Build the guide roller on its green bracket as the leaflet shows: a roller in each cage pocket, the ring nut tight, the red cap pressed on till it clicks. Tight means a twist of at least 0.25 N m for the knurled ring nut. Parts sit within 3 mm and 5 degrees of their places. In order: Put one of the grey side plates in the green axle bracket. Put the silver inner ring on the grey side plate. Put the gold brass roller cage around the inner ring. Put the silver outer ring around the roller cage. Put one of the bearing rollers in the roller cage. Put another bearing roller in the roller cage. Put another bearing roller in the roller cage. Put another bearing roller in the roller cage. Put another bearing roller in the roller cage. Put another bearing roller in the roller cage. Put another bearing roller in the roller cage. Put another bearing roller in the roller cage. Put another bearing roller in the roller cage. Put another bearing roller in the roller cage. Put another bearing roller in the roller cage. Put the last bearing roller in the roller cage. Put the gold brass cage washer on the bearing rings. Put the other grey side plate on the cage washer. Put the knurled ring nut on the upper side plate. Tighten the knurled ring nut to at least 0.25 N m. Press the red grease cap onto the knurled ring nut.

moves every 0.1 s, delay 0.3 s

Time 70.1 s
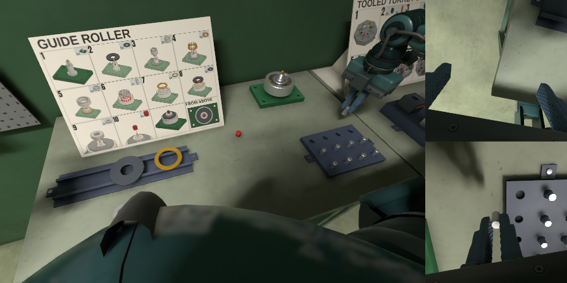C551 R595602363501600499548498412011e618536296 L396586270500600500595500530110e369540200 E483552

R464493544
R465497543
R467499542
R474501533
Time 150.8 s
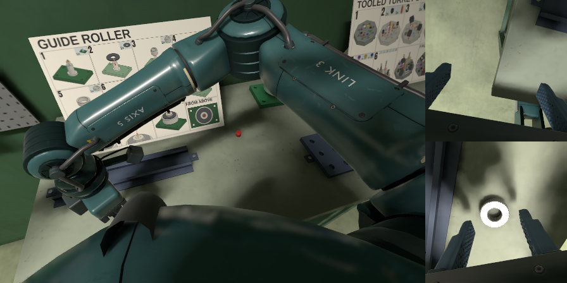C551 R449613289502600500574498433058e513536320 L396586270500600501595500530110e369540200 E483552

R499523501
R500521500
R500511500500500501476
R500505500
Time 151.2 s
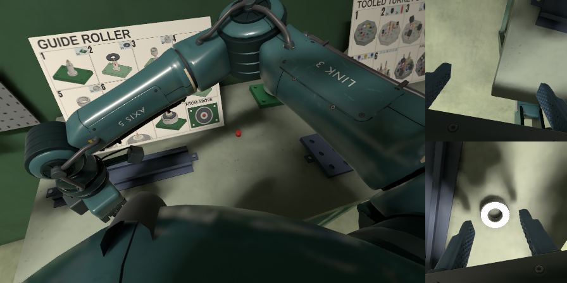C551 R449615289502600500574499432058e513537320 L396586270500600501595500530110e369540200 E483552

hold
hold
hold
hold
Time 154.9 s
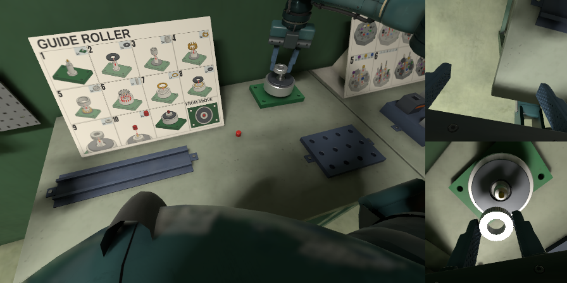C551 R555593393501600499598499479041e584531324 L396586270500600501595500530110e369540200 E483552

hold
hold
R499512502
R498523503
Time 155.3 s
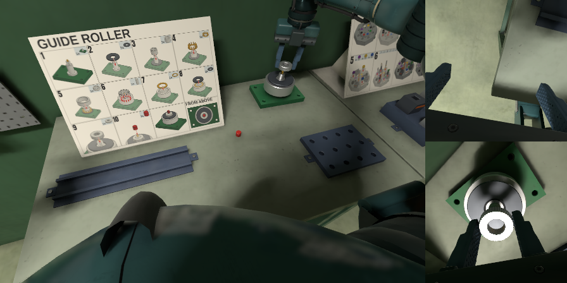C551 R558593397501600499598499481041e581533326 L396586270500600501595500530110e369540200 E483552

R499522502
R499512500
R500506500
R500504500
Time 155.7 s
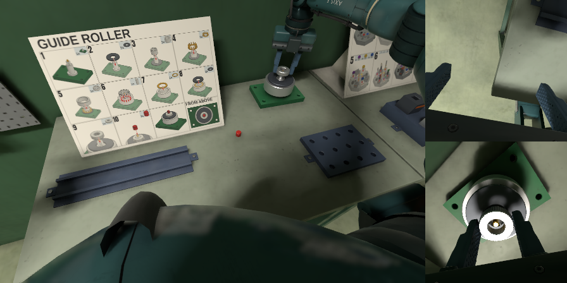C551 R558599397501600499598499481041e580535326 L396586270500600500595500530110e369540200 E483552

hold
hold
R500502500500520500500
R500502500500541500500
R500502500500550500500
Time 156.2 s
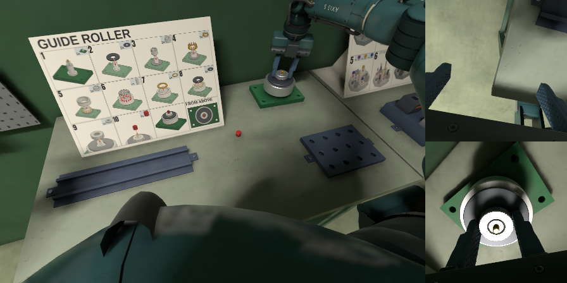C551 R558602397501600499598499481041e580537327 L396586270500600501595500530110e369540200 E483552

R500502500500551500500
R499502500500551500500e498495501
R499502501500551500500
R499502501500550501500
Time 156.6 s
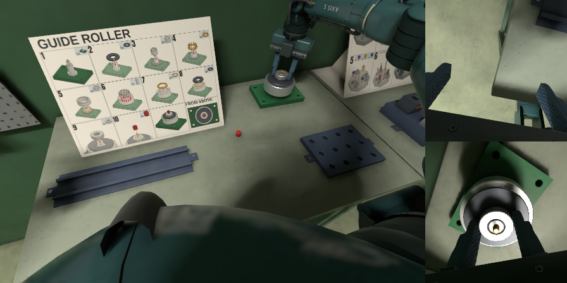C551 R558602397501600499579499439041e580537327 L396586270500600501595500530110e369540200 E483552

R499502501500550501500
R499502501500551500500
R499502501500551500500
R499502501500551500500
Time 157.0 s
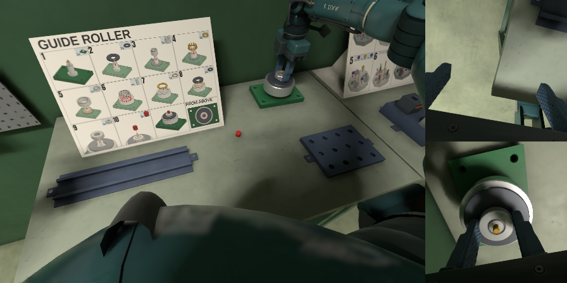C551 R558602397501600499518499402041e579536327 L396587270500600501595500530110e369540200 E483552

R499502501500547500500
R499502501500530501500
R499502502500512501500
hold
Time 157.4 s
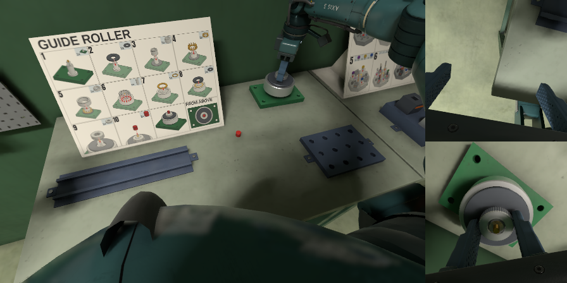C551 R558602397501600499448500415041e579535327 L396587270500600501595500530110e369540200 E483552

hold
R499502502500500500510
hold
hold
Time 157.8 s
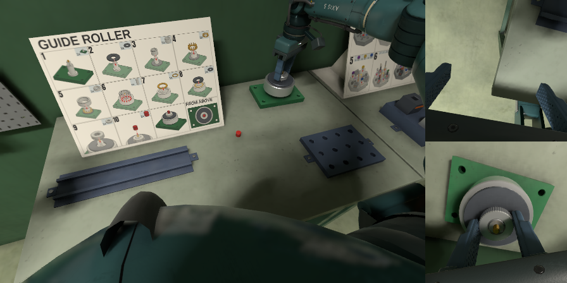C551 R558602397501600499427500432041e579535327 L396586270500600501595500530110e369540200 E483552

hold
R500499499500496500500
R500500499500480500500
R500500500500462500500
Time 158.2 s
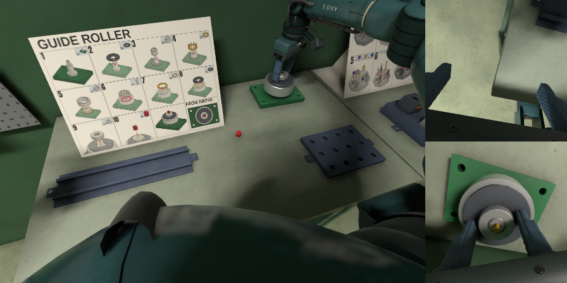C551 R558603398501600499427501432051e579535327 L396586270500600500595500530110e369540200 E483552

R501500500500452500500
R501500500500450500500
R500500500500450500500
R500500500500450500500
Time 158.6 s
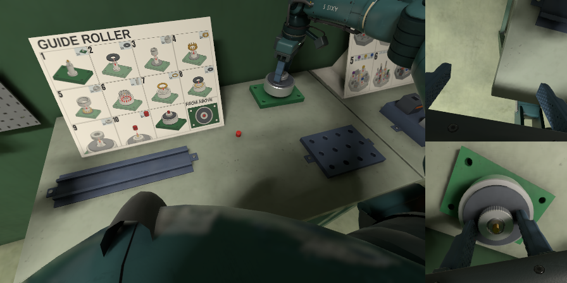C551 R558602397501600499448500414051e579536327 L396586270500600501595500530110e369540200 E483552

R500500500500450500500e499497500
R500500500500450500500
R499500500500450500500
R500500500500451500500
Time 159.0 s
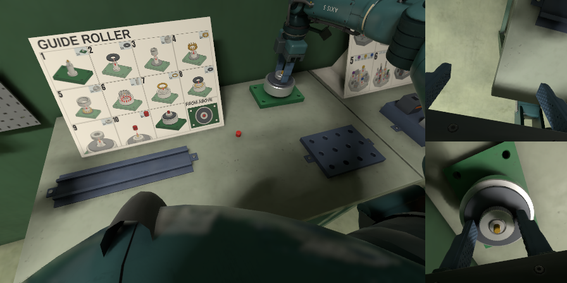C551 R558602397501600499519499402051e580537327 L396586270500600501595500530110e369540200 E483552

R501500500500451500500
R500500500500454500500
R500501500500470500500
hold
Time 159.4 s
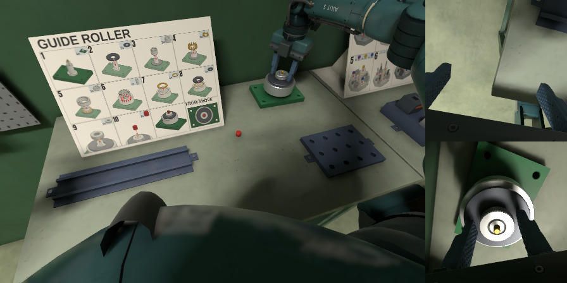C551 R558602397501600499579499439051e580536327 L396586270500600500595500530110e369540200 E483552

hold
R500499500500500500483
hold
hold
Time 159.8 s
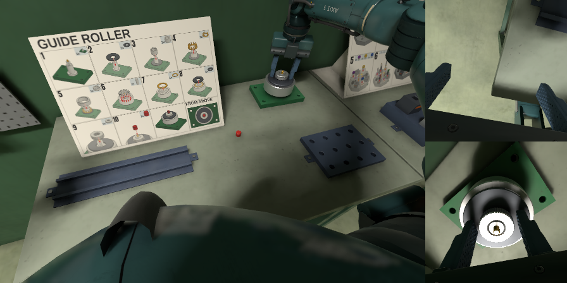C551 R558602397501600499598499480051e580537327 L396586270500600501595500530110e369540200 E483552

hold
R500500500500504500500
R500500500500521500500
R500500500500539500490
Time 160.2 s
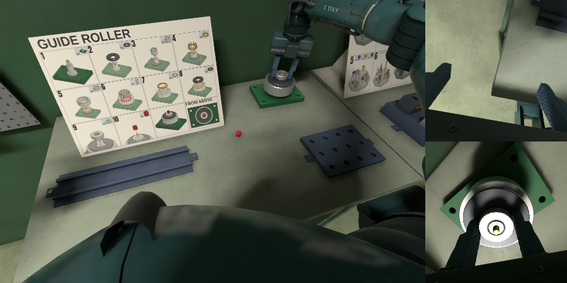C551 R558602397501600499598499480041e580537327 L396586270500600501595500530110e369540200 E483552

R500500500500548500500
R499500500500549500500
R499500500500550500500
R499500500500550500500
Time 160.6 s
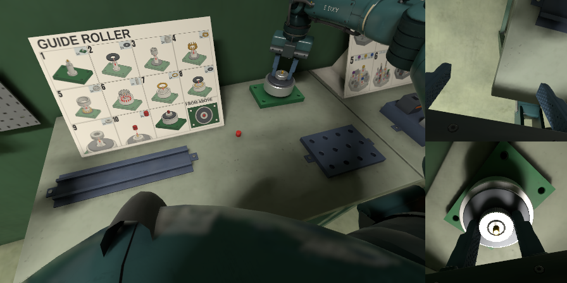C551 R558602397501600499583499445041e580537327 L396586270500600501595500530110e369540200 E483552

R499500500500550500500e498496501
R499500501500550500500
R499500501500550500500
R499500501500549500500
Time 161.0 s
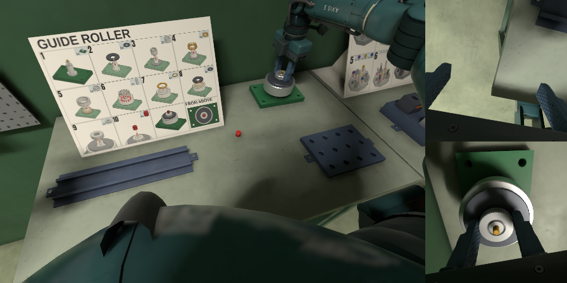C551 R558602397501600499526499403041e580536327 L396586270500600501595500530110e369540200 E483552

R499500501500550501500
R499500501500547501500
R499500501500530500500
hold
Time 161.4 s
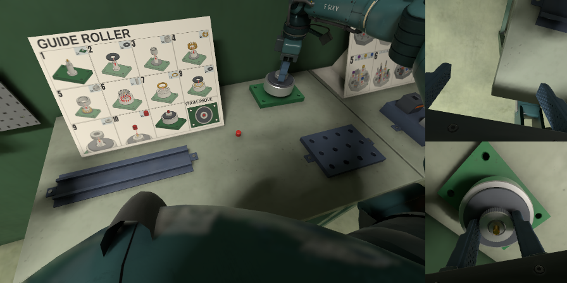C551 R558602397502600499464500407041e579535327 L396586270500600501595500530110e369540200 E483552

R499500502500502501500
hold
hold
R499500502500499501510
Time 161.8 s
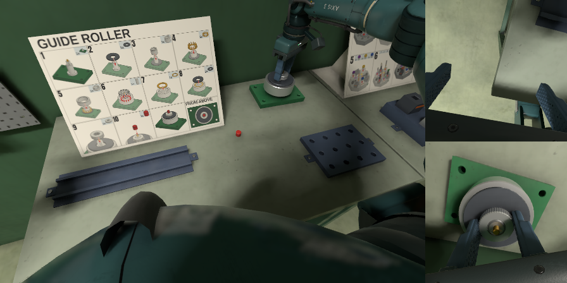C551 R558602397502600499427501432041e579535327 L396586270500600501595500530110e369540200 E483552

hold
hold
R501500499500500500500
R501500499500497500500
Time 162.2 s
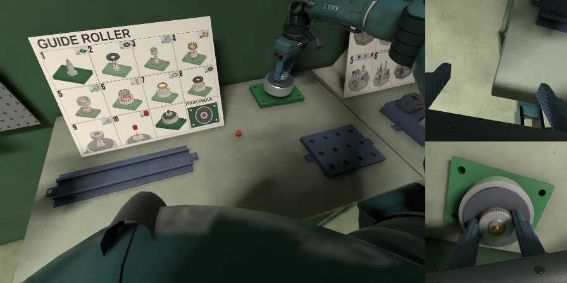C551 R558602398501600500427500432050e579535327 L396586270500600501595500530110e369540200 E483552

R500500500500480500500
R500500500500461500500
R500500500500452500500
R501500500500450500500e500498499
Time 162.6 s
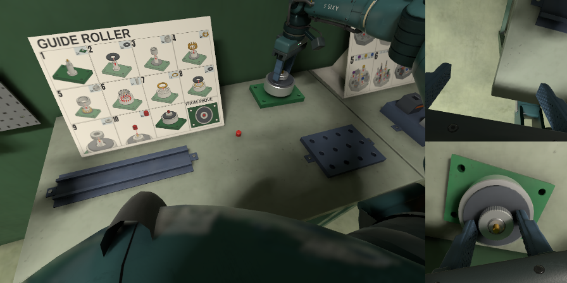C551 R558602397501600499430500428051e579535327 L396586270500600501595500530110e369540200 E483552

R500500500500451500500
R500500500500450500500
R500500500500450500500
R500500500501450500500
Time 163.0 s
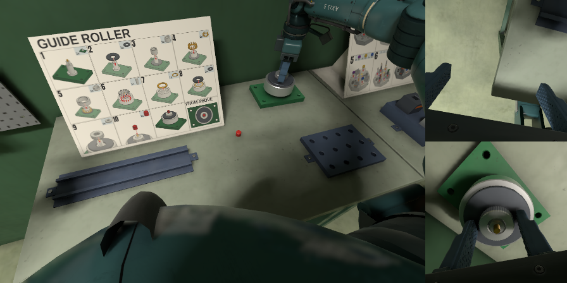C551 R558602397501600499483499402051e579536327 L396586270500600501595500530110e369540200 E483552

R500500500500450500500
R500500500500451500500
R500500500500450500500
R500500500500453500500
